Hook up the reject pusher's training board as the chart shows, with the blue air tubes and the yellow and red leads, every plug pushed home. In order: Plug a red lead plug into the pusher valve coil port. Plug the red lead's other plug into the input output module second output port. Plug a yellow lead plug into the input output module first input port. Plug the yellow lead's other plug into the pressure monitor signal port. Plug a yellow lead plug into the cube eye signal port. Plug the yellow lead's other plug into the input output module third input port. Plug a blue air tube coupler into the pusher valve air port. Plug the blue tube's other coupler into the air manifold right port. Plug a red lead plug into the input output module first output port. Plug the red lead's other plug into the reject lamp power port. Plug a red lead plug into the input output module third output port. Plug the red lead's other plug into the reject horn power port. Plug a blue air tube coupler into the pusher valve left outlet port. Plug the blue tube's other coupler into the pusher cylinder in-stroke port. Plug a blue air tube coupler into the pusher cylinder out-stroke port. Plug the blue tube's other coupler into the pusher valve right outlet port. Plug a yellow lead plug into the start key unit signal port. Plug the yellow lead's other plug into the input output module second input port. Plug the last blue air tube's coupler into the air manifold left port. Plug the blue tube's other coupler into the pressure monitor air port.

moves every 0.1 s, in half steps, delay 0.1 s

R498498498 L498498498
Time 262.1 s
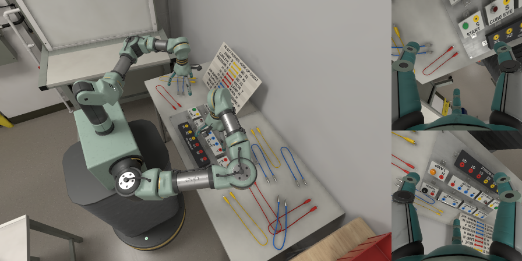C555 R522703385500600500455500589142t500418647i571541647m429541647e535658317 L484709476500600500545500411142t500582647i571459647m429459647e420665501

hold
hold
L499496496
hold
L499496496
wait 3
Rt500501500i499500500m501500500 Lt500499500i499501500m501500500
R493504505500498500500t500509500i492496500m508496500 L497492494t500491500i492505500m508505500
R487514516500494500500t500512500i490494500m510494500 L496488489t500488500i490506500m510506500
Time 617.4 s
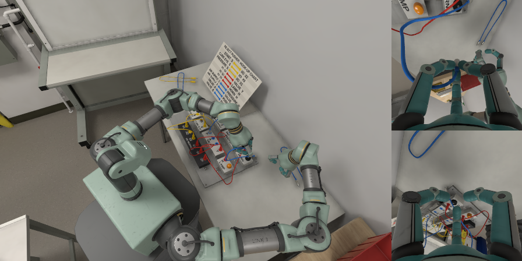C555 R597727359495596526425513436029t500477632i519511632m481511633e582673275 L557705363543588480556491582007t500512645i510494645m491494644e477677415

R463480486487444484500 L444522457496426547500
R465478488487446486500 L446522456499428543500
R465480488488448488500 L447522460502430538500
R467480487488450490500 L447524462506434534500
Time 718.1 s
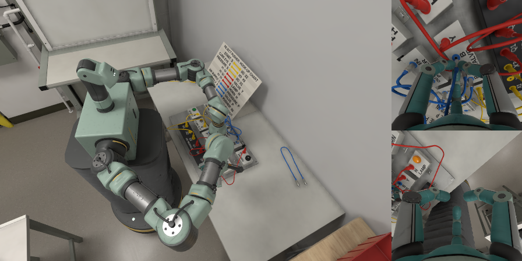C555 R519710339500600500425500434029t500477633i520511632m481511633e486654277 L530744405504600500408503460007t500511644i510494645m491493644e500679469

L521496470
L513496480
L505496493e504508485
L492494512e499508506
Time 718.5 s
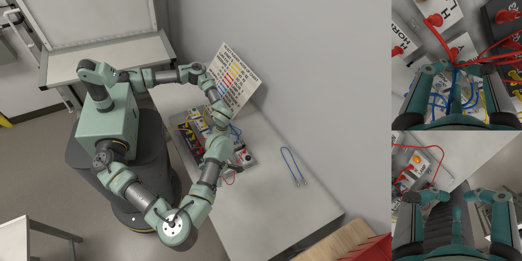C555 R519710339500600500425500434029t500477633i520511632m481511633e486654277 L534745399504600500408503460007t500511644i510494645m491493644e501679463

L480492526
L475492531
L476498526
L483504519
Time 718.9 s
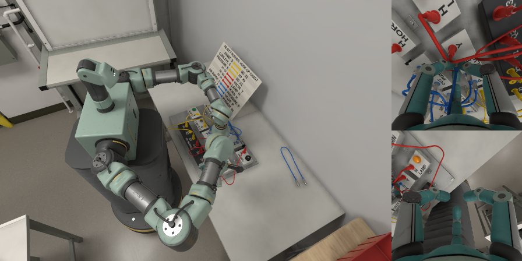C555 R519710339500600500425500434029t500477633i520511632m481511633e486654277 L532744402504600499408503460007t500511644i510494645m491493644e500679466

L490506512
L495508507
L497508505
L498508502
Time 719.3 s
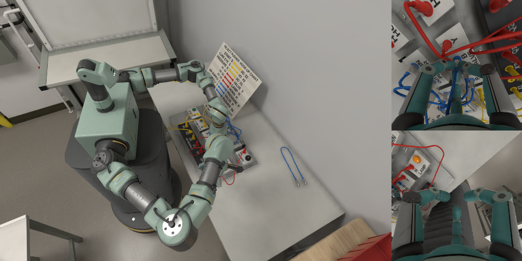C555 R519710339500600500425500434029t500477633i520511632m481511633e486654277 L530745404504600500408504460007t500511644i510494645m491493644e500680469

L498508502
L498508502
hold
hold
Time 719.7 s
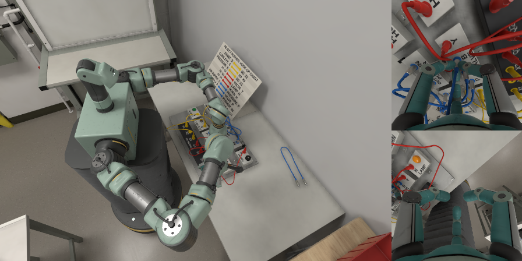C555 R519710339500600500425500434029t500477633i520511632m481511633e486654277 L530745404504600499408503461007t500511644i510495645m491493644e500680469

L498510502
L496514503
L497518505
L497520505
L499524504
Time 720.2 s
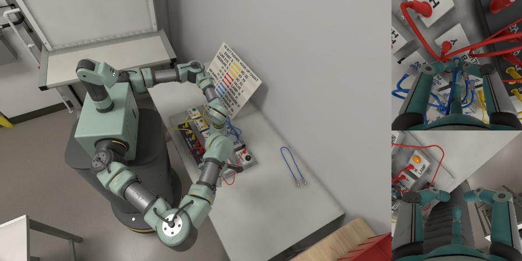C555 R519710339500600500425500434029t500477633i520511632m481511633e486654277 L530746404504600499408504461007t500511644i510494645m491493644e500681469

L499526504
L499522504
hold
hold
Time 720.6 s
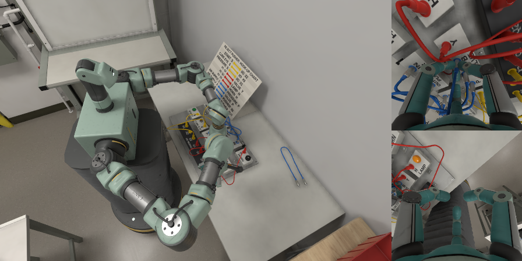C555 R519710339500600500425500434029t500477633i520511632m481511633e486654277 L530747404504600499408504461007t500511644i510495644m491493644e500682469

L499508504
L499500504t500477485i471516476m527517477
L499498504t500484490i479512484m520513485
L498498502t500499498i495503496m504504497
Lt500510502i508495502m491496502
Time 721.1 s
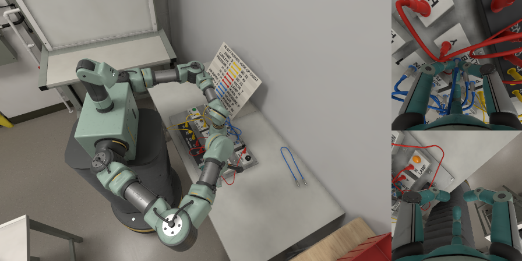C555 R520710339500600500425500434029t500477633i520511632m481511633e486654277 L530747404504600499408503461007t500511644i510495645m491493644e500681469

L496498503t500511502i509493502m489495502
Lt500511503i510493503m489494503
Lt500504501m492496502
Li503499500m494497501
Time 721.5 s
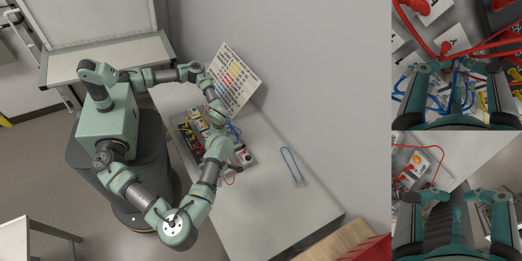C555 R519710339500600500425500434029t500477633i520511632m481511633e486654277 L530747404504600500408503460027t500523647i518489646m482489646e500681469

Lt500499500i501500500
Lt500499500m498499501
L498492502m500500501
L498482502i500501500m501501500
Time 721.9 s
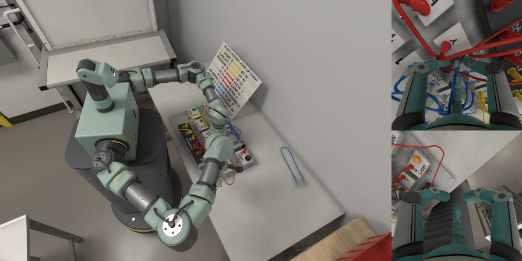C555 R519710339500600500425500434029t500477633i520511632m481511633e486654277 L530747404504600500408503460033t500523647i520488647m477487647e500681469

L498466502i499501500m502501500
L498444500501500504500m502501499
L498424500501500506500m502501499
L498398500501500506500
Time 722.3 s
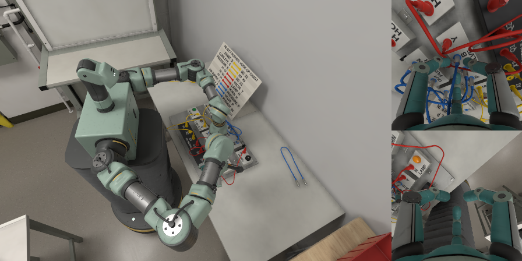C555 R519710339500600500425500434029t500477633i520511632m481511633e486654277 L531741404503600500408503460031t500523647i520489647m479488647e500678469

L498380502e498428490
L496372503m501501500
L496376503498500502500
L496398503
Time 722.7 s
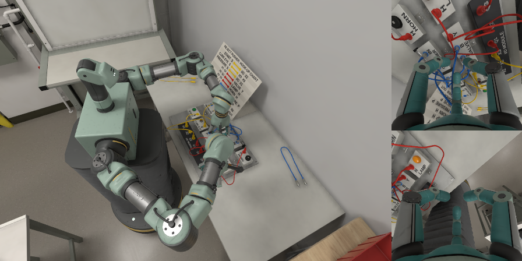C555 R519710339500600500425500434029t500477633i520511632m481511633e486654277 L530723404501600500408501460030t500523647i520489647m480489647e499666468

L498420502
L496450501
L498472502
L496488503
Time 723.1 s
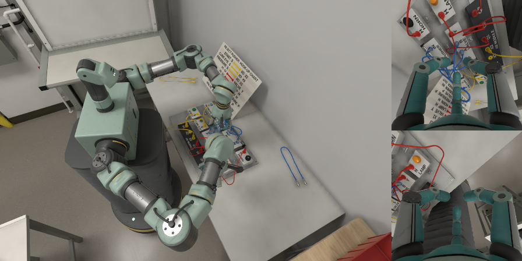C555 R519710339500600500425500434029t500477633i520511632m481511633e486654277 L530710404500600499408500460029t500523647i520489647m480489647e498657467

L498494502
hold
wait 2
L496484503
L496466503
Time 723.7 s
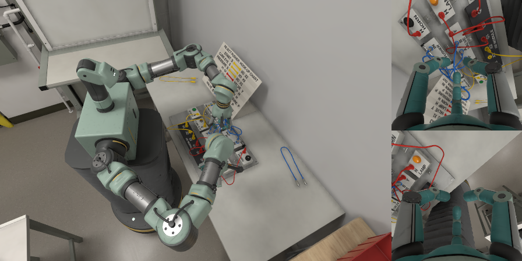C555 R519710339500600500425500434029t500477633i520511632m481511633e486654277 L530709404500600499408500460029t500523647i520489647m480489647e498656467

L498434502
R496496503500502500500 L498408502
R495488509500514500500 L494390503
R494482515500532500500 L493386505
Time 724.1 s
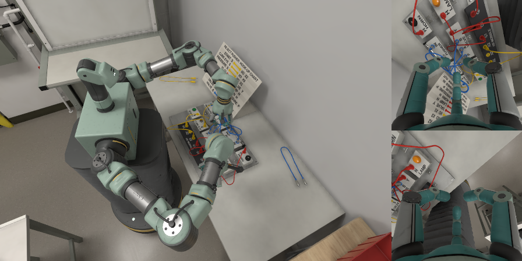C555 R519710339500600500425500434029t500477633i520511632m481511633e486654277 L531701404500600499408500460029t500523647i520489647m480489647e496650466

R492478526500556500500 L491414510
R490478534500576500500 L490450514e491476497
R491482540500588500500 L491486516
R491486542500594500500 L491504518
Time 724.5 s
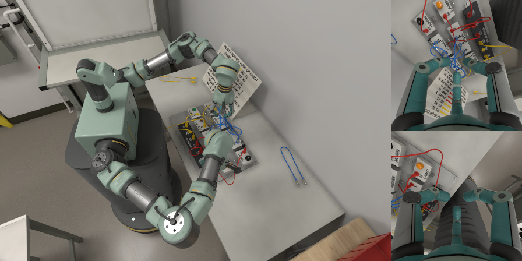C555 R519708342500600500410500456029t500477633i520511632m481511633e487653279 L530686405500600499408500460029t500523647i520489647m480489647e492640465

R491488542500594500500 L489516518
R489490542500594500500 L489520516
R487492543500594500500 L488524514
R487494543500596500500 L488526514
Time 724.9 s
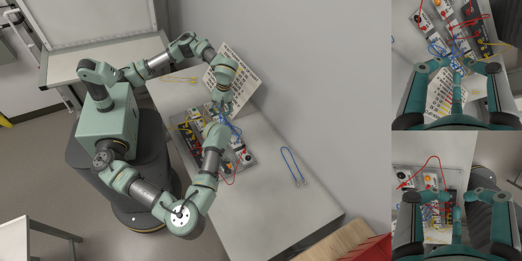C555 R518706349500600500400500508029t500477633i520511632m481511633e491654284 L528688408500600499408500460029t500523647i520489647m480489647e493642468

R487496541500596500500 L488530514
R489496540500596500500 L489534516
R489498540500594500500 L489536516
R491498542500594500500 L489536516
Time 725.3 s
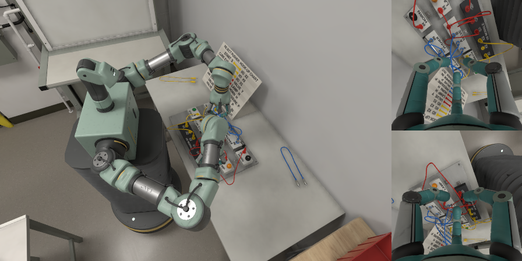C555 R516705355500600500419500559029t500477633i520511632m481511633e495656289 L527693410500600499408500460029t500523647i520489647m480489647e493645471

R489500540500590500500 L488536514
R490504538500586500500 L490534514
R491506532500574500500 L492530512
R492508526500560500500 L491526510
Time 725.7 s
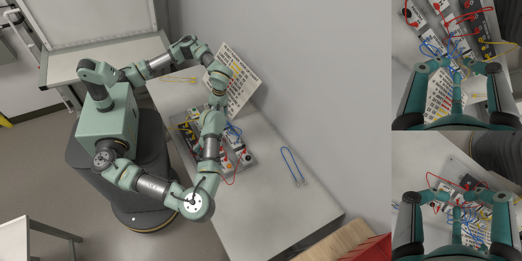C555 R515706362500600500459500591029t500477633i520511632m481511633e499659295 L526699412500600499408500460029t500523647i520489647m480489647e493649475

R493508517500542500500 L493518507
R494510511500528500500 L494510503
R495508507 L496504503
hold
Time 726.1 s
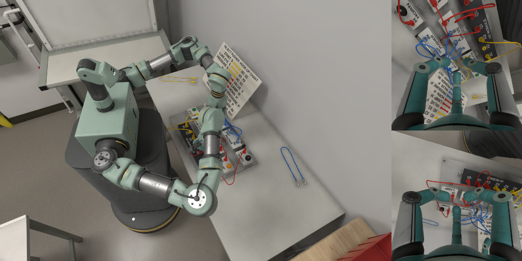C555 R514707366500600499487501599029t500477633i520511632m481511633e502662298 L525703414500600499408500460029t500523647i520489647m480489647e493652477

hold
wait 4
R498498498
hold
hold
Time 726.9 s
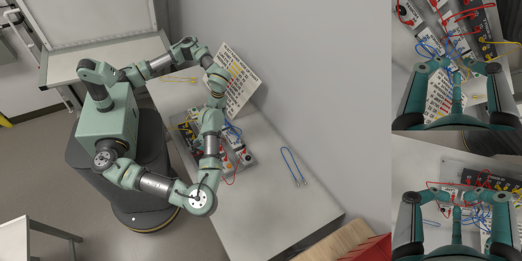C555 R514708366500600500490500599029t500477633i520511632m481511633e502662299 L525704414500600499408500460029t500523647i520489647m480489647e493652477

hold
R498496500
B499505508
B498513523
B496523540
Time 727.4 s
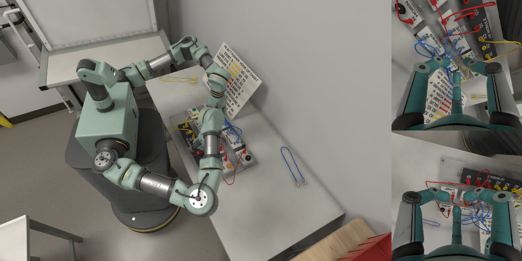C555 R514708367500600500488500599029t500477633i520511632m481511633e502662299 L524704415500600500409500459029t500523647i520489647m480489647e493652478

B495531554
B493537564
B492541571
B492542573
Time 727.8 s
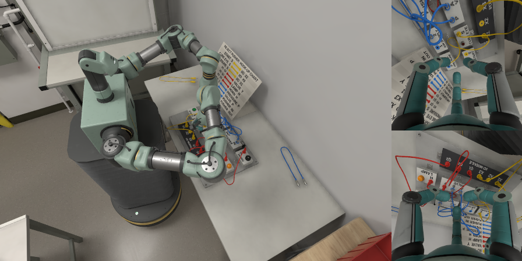C555 R512708399500600499473500596029t500477633i520511632m481511633e511662326 L515704449500600499416500445029t500523647i520489647m480489647e475652501

B492541571
R497498494502502500500 B493537564
B494530554
B496522540
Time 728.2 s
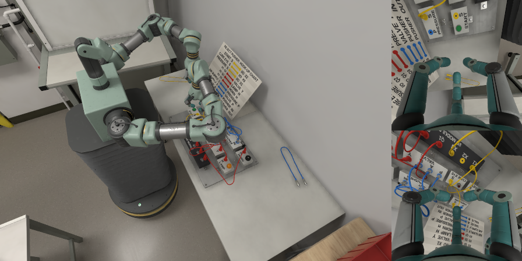C555 R503708436500600500455500589029t500477633i520511632m481511633e516662364 L496704484500600499429500430029t500523647i520489647m480489647e447652529

L503498491 B498513523
B500507511
B502507514
B505514528
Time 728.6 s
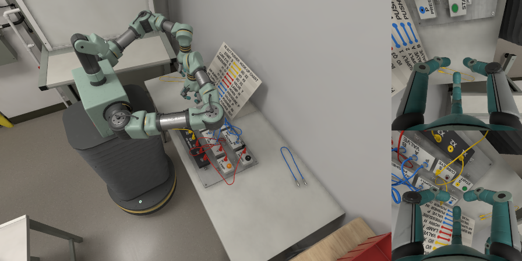C555 R499708446500600500449500586029t500477633i520511632m481511633e516663379 L489704494500600499433500425029t500523647i520489647m480489647e434652538

B507522544
B508530557
R490496514 B509536567
B510539573
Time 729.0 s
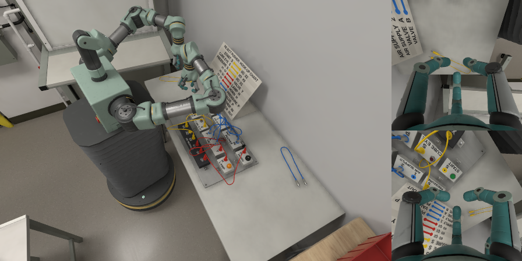C555 R492708471500600500438500579029t500477633i520511632m481511633e518663403 L476704517500600500444500417029t500523647i520489647m480489647e418652551

B510538574
B509536570
B508532562
B507526551
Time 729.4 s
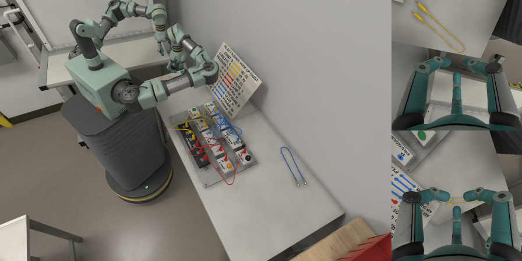C555 R475708506500600500424500564029t500477633i520511632m481511633e515663444 L450704548501600499462500407029t500523647i520489647m480489647e387652569

B506519538
B504511521
hold
hold
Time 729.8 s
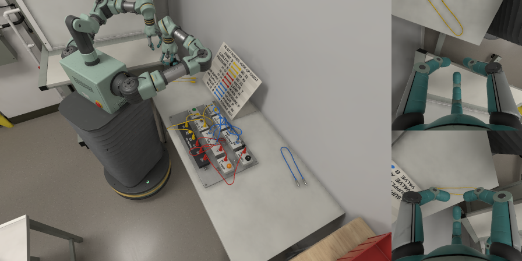C555 R465708521500600500418500557029t500477633i520511632m481511633e510663467 L435704560501600499471500404029t500523647i520489647m480489647e368652576

hold
hold
hold
L494500503500500500500
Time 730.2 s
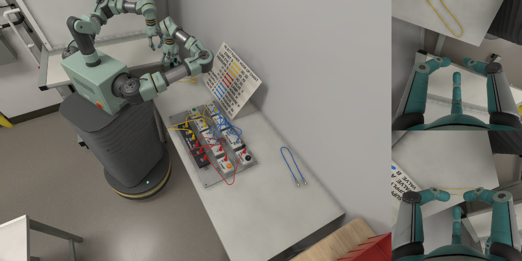C555 R466708519500600500418500557029t500477633i520511632m481511633e510663467 L437703559500600500471500404029t500523647i520489647m480489647e368652576

hold
hold
L499496496
hold
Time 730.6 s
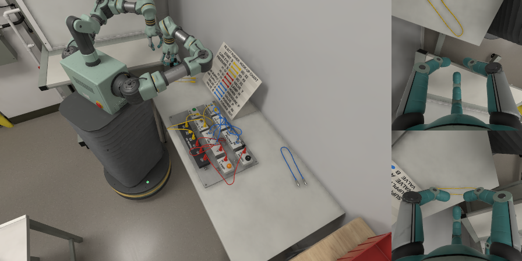C555 R466708520500600500418500557029t500477633i520511632m481511633e510663467 L437704559500600500471500404029t500523647i520489647m480489647e368652576

hold
hold
R507502507
R519510515
R538522530
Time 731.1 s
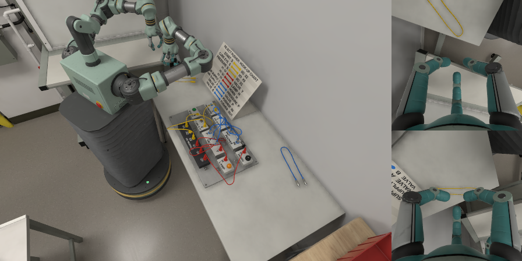C555 R466708520500600500418500557029t500477633i520511632m481511633e510663467 L437704559500600500471500404029t500523647i520489647m480489647e368652576

R556532545
R578544564
R594552577
R602558584
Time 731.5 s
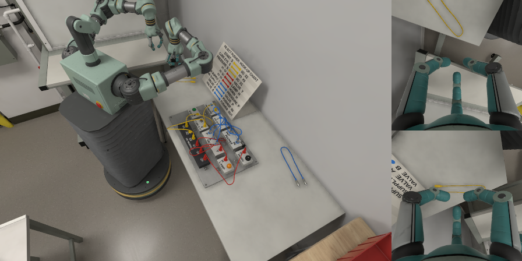C555 R475713527500600500418500557029t500477633i520511632m481511633e510665467 L437704559500600500471500404029t500523647i520489647m480489647e368652576

R601558582500498498500
R592552576
R580542564502498498500
R559532549
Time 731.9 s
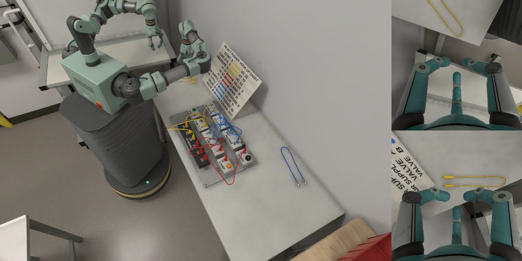C555 R491723541499600499418500557029t500477633i520511632m481511633e508669473 L437704559500600500471500404029t500523647i520489647m480489647e368652576

R543522535
R524512522
R512506510
R503500504
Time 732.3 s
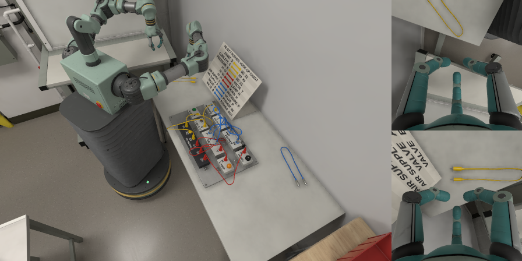C555 R500728548500600500417500556029t500477633i520511632m481511633e505671477 L437704559500600500471500404029t500523647i520489647m480489647e368652576

hold
hold
hold
R498510498
R498528498
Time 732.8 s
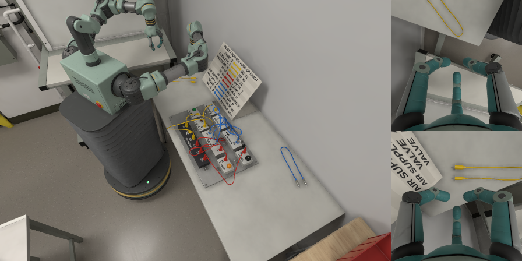C555 R501728549500600500417500556029t500477633i520511632m481511633e505671478 L437704559500600500471500404029t500523647i520489647m480489647e368652576

R498558498
R498582498
R498604498
R500614498
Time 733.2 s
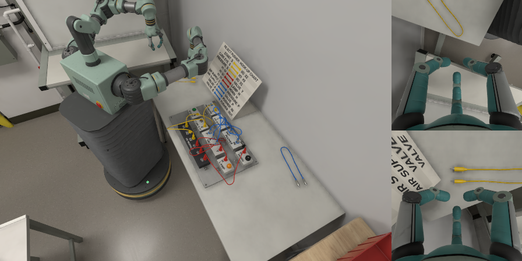C555 R501738549500600500417500556029t500477633i520511632m481511633e505676478 L437704559500600500471500404029t500523647i520489647m480489647e368652576

R500610498
R498600498
R498582498
R498566498
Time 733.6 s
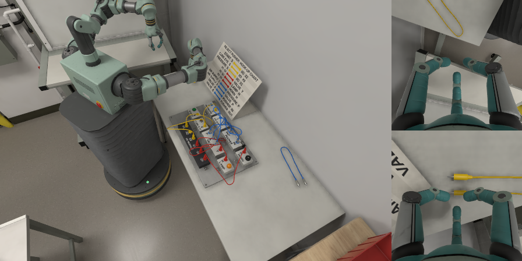C555 R501757549500600500417500556029t500477633i520511632m481511633e504688478 L437704559500600500471500404029t500523647i520489647m480489647e368652576

R498546498
R498532498
hold
R498506498
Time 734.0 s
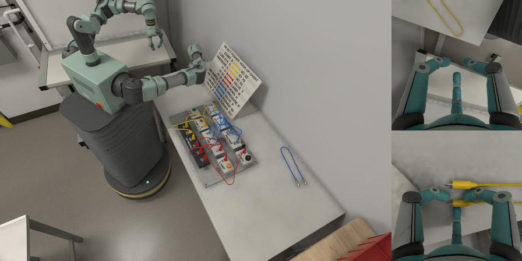C555 R501765549500600500417500556029t500477632i520511632m481511632e503694479 L437704559500600500471500404029t500523647i520489647m480489647e368652576

hold
Rt500503500i497499500m503498500
Rt500504500i496498500m504498500
Ri496498501
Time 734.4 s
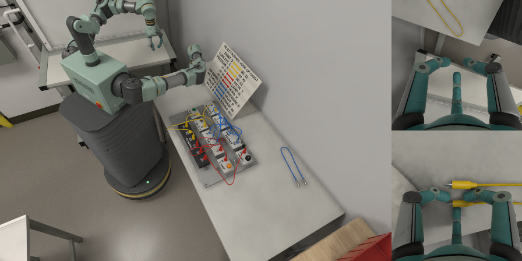C555 R501765549500600500417500556026t500479632i518510632m482510632e502694479 L437704559500600500471500404029t500523647i520489647m480489647e368652576

Rt500503501i497498501m504498501
Rt500503501i497498501m503498501
Rt500503501i496498501m501499501
Rt500504500i501501500m499501500
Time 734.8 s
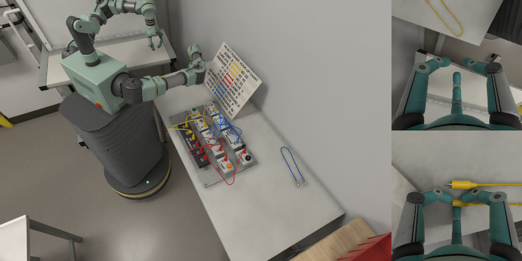C555 R501765549500600500417500556017t500484632i515508632m486508632e502694479 L436704559500600500471500404029t500523647i520489647m480489647e368652576

Rt500504500
Rt500500499i498499499m502499499
Rt500501499i493496497m506496497
Rt500504497i489494494m510493494
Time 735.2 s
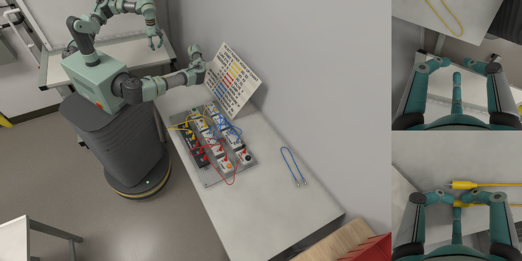C555 R501765549500600500417500556015t500486631i514508631m486509632e502694479 L437704559500600500471500404029t500523647i520489647m480489647e368652576

Rt500506496i490495494m511494493
Rt500505497i492497496m510494494
Ri493499497
hold
